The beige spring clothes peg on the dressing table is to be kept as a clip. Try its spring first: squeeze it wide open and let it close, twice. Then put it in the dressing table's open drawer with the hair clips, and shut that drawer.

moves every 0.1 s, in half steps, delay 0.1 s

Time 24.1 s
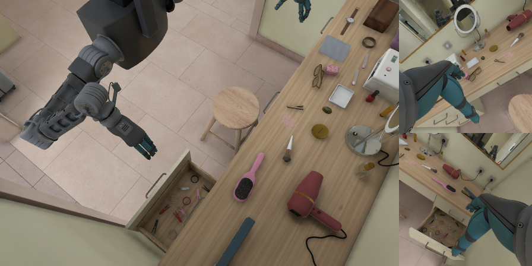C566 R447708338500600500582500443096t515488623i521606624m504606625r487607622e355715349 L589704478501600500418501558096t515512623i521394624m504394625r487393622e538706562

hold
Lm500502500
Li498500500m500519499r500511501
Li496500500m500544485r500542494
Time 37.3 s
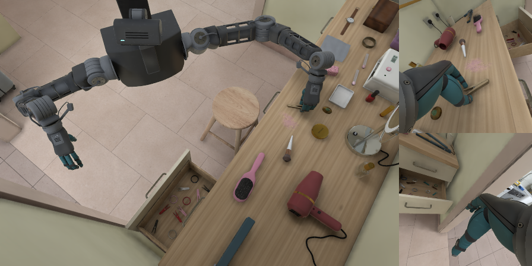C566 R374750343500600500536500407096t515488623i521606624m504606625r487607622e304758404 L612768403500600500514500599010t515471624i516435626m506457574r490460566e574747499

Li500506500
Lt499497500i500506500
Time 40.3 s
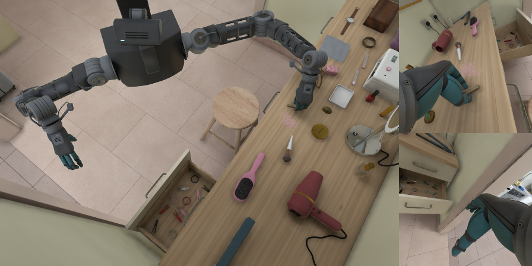C566 R374750343500600500536500407096t515488623i521606624m504606625r487607622e304758404 L605768404500600500514500599006t515469624i515438625m507457574r490460565e573745504

Lt500497501i500503501m500500501r500500501
Lt500495500i500505500
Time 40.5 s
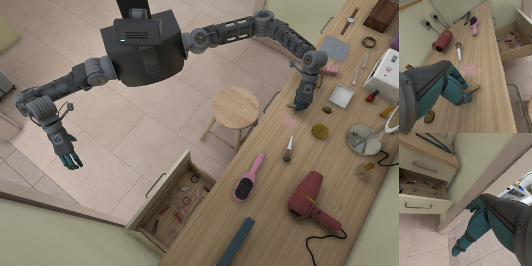C566 R374750343500600500536500407096t515488623i521606624m504606625r487607622e304758404 L605768404500600500514500599008t515470625i515436626m506457574r490460567e573745504

Lt500494500i501507500
Lt500498499i501504499
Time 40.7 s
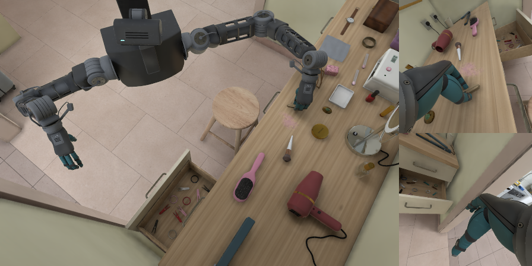C566 R374750343500600500536500407096t515488623i521606624m504606625r487607622e304758404 L605768404500600500514500599004t515467625i515439626m506457574r490460567e573745504

Lt500493498i501507498m500500499r500500499
Lt501488496i502512496m500500497r500500497
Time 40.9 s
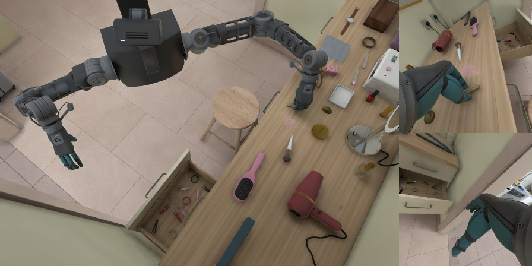C566 R374750343500600500536500407096t515488623i521606624m504606625r487607622e304758404 L605768404500600500514500599003t515467625i516440626m506457574r490460567e573745504

L498498500t501484495i502514495
L498490500m500500497r500500497
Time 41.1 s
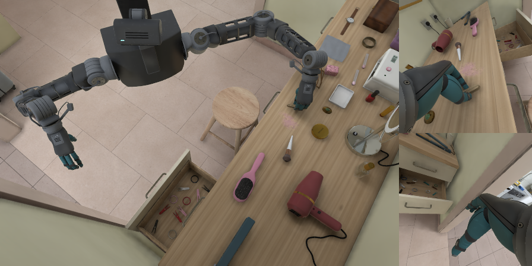C566 R374750343500600500536500407096t515488623i521606624m504606625r487607622e304758404 L605768404500600500514500599002t515466624i516441626m507456573r490460565e573745504

L500480500t502484495i502515495m500500497r500500497
L495468497m500500497r500500497
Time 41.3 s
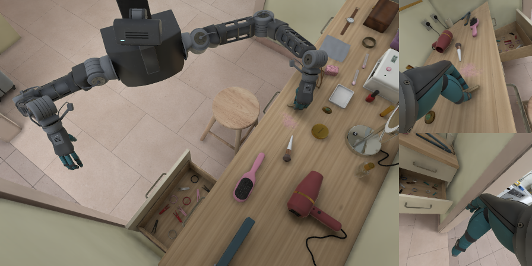C566 R374750343500600500536500407096t515488623i521606624m504606625r487607622e304758404 L605767404500600500514500599002t515466624i516441626m507456571r490460563e573745504

L489460493m500500497r500500497
L478452489
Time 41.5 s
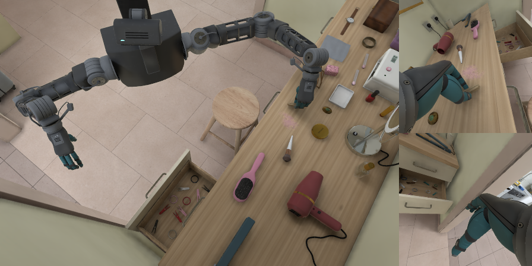C566 R374750343500600500536500407096t515488623i521606624m504606625r487607622e304758404 L604763404500600500514500599001t515465624i516441626m507456569r490460561e573745503

L470450486t502485495i503515494m500500497r500499497
L472460488
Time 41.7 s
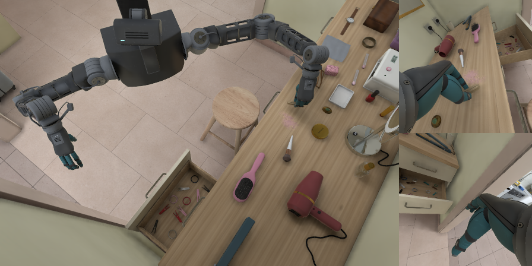C566 R374750343500600500536500407096t515488623i521606624m504606625r487607622e304758404 L602758403500600500514500599001t515465624i516441626m507456568r490460560e574746501

L481474493m500500497r500499498
L492486497
